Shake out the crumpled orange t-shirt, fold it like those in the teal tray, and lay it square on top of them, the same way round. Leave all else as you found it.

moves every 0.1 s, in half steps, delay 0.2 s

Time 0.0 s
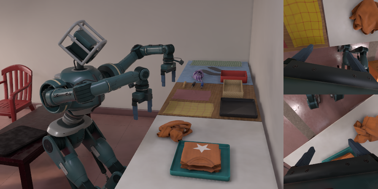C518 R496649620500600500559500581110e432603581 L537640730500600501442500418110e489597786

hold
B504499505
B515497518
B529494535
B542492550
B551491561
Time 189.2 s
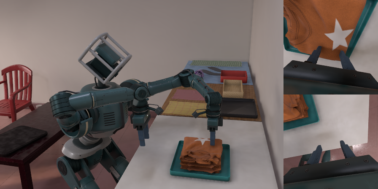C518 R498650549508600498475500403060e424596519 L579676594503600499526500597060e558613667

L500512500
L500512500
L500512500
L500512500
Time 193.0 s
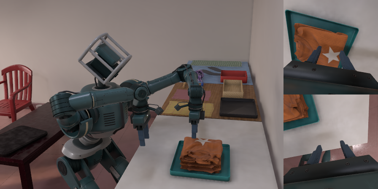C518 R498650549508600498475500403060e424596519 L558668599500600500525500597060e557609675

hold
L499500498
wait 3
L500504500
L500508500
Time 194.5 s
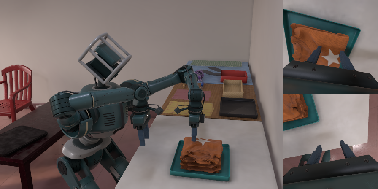C518 R498650549508600498475500403060e424596519 L558673599500600500525500597060e557610675

L498512501
L500512500
L500512500
L500512500
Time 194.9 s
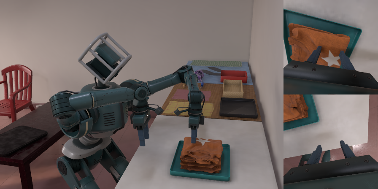C518 R498650549508600498475500403060e424596519 L558675599500600500526500597060e558611675

L498510501
L498510501
L500512500
L500512500
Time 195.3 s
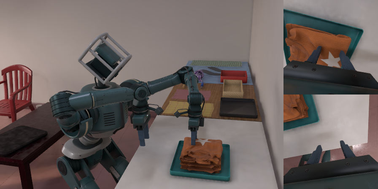C518 R498650549508600498475500403060e424596519 L557677599500600499526500597060e558612675

L500512500
L498512501
L498512501
L500512500
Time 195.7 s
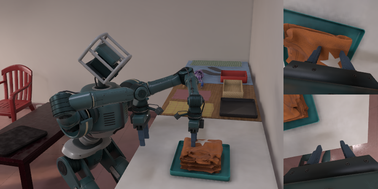C518 R498650549508600498475500403060e424596519 L557680600500600499526501597060e558613674

L500514500
L498514501
L498512501
L500500500
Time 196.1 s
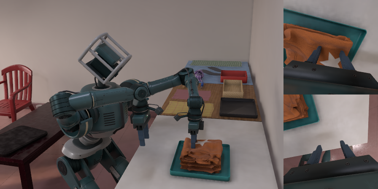C518 R498650549509600498475500403060e424596519 L557682600500600499526501597060e559614674

hold
hold
hold
hold
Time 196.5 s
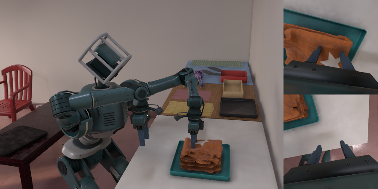C518 R498650549508600498475500403060e424596519 L557681599500600499526501597060e559614674

hold
L498490501
R500500500500500500503 L499478503
L500472500
R500500500500500500507 L500470500
L498468501
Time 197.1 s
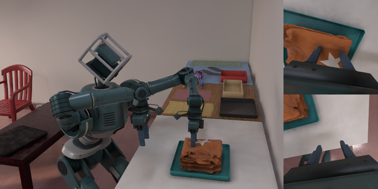C518 R498650549508600498475500403063e424596519 L557678600500600499526501597060e558613675

R500500500500500500504 L498468501
L498468501
R500500500500500500503 L499466503501498502500
L500464507501494502500e491480505
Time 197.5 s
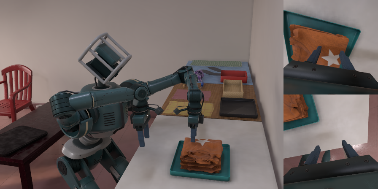C518 R498650549508600498475500403071e424596519 L557671600500600499526501597060e557610676

R500500500500500500504 L500462512500488500500
L499460522500486500500
R500500500500500500503 L500458531500486500506
L503456538500486500500
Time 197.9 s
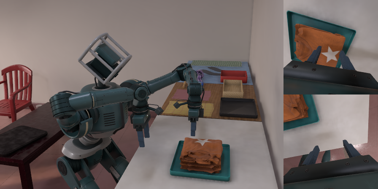C518 R498650549508600498475500403078e424596519 L557662603500600500518500598060e556607679

R500500500500500500504 L503456543500486500507
L502460548503486501500
R500500500500500500503 L501464551503488501506e488490545
L504470552500486500500
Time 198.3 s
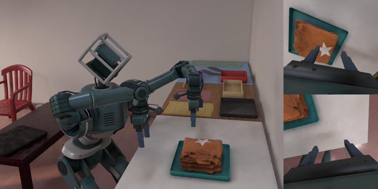C518 R498650549508600498475500403085e424596519 L557653612500600500508500600071e554605687

R500500500500500500504 L503476550500486500505
L502484548501484502500
R500500500500500500504 L500486549501482502506
L501488551500482500500
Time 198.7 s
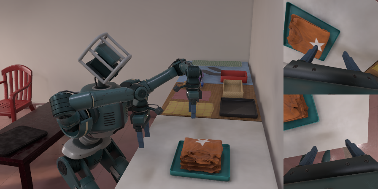C518 R498650549508600498475500403092e424596519 L558648621500600499499501600082e552605697

R500500500500500500503 L500490554502482499505
L501490556502480499500
R500500500500500500504 L501490558501480502506e483516548
L500492561501480502500e480518548
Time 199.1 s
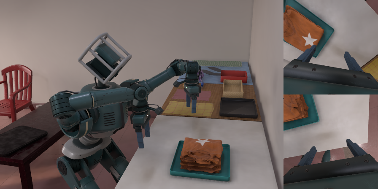C518 R498650549508600498475500403099e424596519 L558646633500600500485500599093e549609707

R500500500500500500503 L498494562500482500505
L499494564500482500500
R500500500500500500504 L500494566500480500506
R500500500 L499498567503480501500
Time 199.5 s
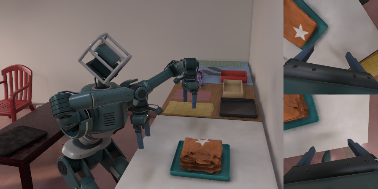C518 R498650549508600498475500403106e424596519 L558644646500600499470501596104e545615718

L499500564503482501500
L499500540
L499500514500496500500
hold
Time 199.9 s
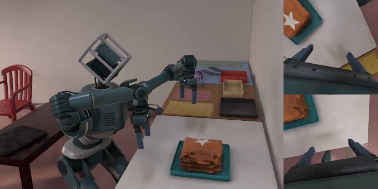C518 R498650549508600498475500403110e424596519 L558643660500600499457500590110e541622725

hold
hold
hold
hold
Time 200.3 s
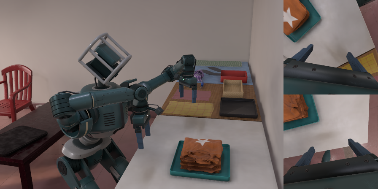C518 R498650549508600498475500403110e424596519 L558643660500600499457500590110e541622725

hold
hold
hold
hold
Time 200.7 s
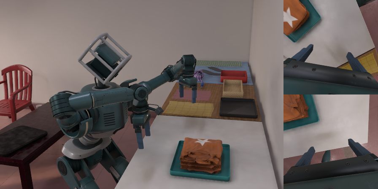C518 R498650549508600498475500403110e424596519 L558643660500600500457500590110e541622725

hold
hold
hold
hold
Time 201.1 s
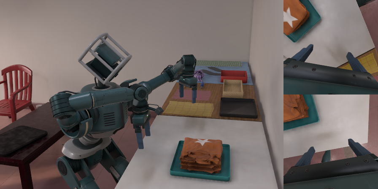C518 R498650549508600498475500403110e424596519 L558643660500600500457500590110e541622725

done
